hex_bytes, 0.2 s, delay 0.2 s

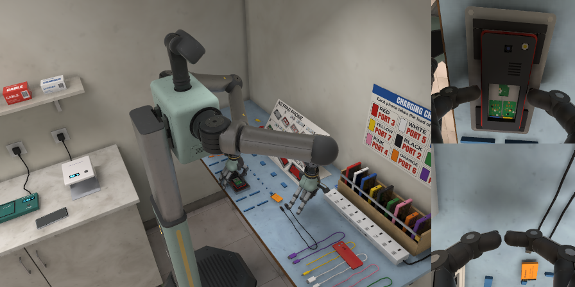R 301 1142 1089, -1 100 0, -77 0 -64, 2, tips 0 -11 129, 23 103 129, 0 9 130, -23 103 129. L -20 1191 1312, -3 100 1, 90 2 43, 48, tips 0 35 130, 23 -80 145, 0 -31 131, -23 -78 145. Base. Camera 2066, -6 59 81, 99 10 0

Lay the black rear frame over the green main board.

800800800800800800F9680080080080080080080080080080080080087A8047927CE7D8801D0A8007B8802800800800800827801800800800800800800
